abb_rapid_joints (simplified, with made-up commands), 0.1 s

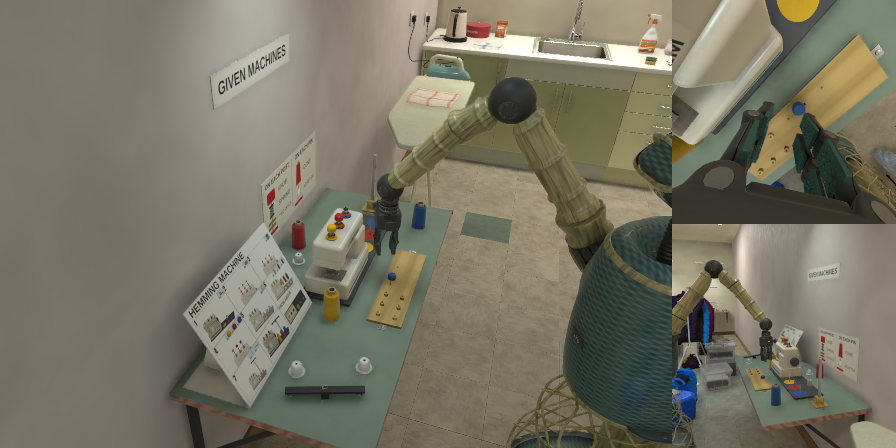R joints 148 7 -29 111 16 -38 44, 626 -511 889, 1 0 -100, -100 -8 -1, 37. Torso joints 508. Base. Camera 921 979 1933, -7 -84 -54, -100 7 2
MoveAbsJ [147.7,7.0,-29.3,110.8,16.2,-38.3,44.3], v10, fine, tool0;
g_MoveTo 37.5;
Set_torso [508.3];
Set_base [0.0,0.0,0.0];

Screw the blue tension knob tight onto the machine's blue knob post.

MoveAbsJ [147.8,11.1,-26.9,112.5,10.3,-34.1,33.6], v200, fine, tool0;
g_MoveTo 36.9;
